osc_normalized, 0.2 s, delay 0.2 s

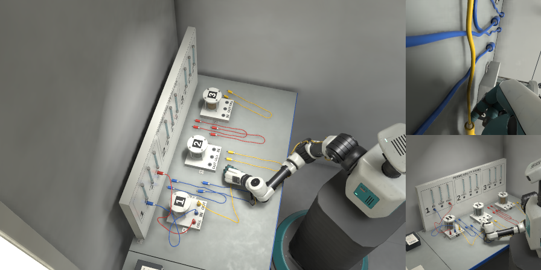R 267 -538 11, -48 -66 -57, 81 -59 0, 13, tips 14 27 125, 15 66 125, 6 44 74, -10 40 66, -21 39 60. Base. Camera 913 87 1762, -32 -42 -85, -78 62 -1

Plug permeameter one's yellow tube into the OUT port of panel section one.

[0.000, 0.000, 0.000, 0.000, 0.000, 0.000, 0.91, 0.000, 0.000, 0.000, 0.000, 0.000, 0.000, 0.000, 0.000, 0.000, 0.000, 0.000, 0.000, 0.000, 0.000, 0.000, 0.000, 0.000, 0.000]
